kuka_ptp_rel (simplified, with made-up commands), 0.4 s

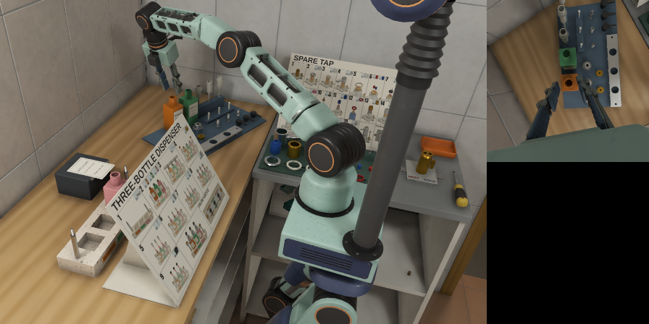R joints 28 62 12 35 -30 80 -98, 639 -375 1038, -6 -33 -94, -98 18 0, 42. Torso joints 391. Base. Camera -11 902 1722, 23 -79 -57, -95 -32 7

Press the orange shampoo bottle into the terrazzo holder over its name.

PTP_REL {A1 0.10, A2 0.28, A3 0.02, A4 -0.03, A5 0.09, A6 -0.12, A7 -0.03}
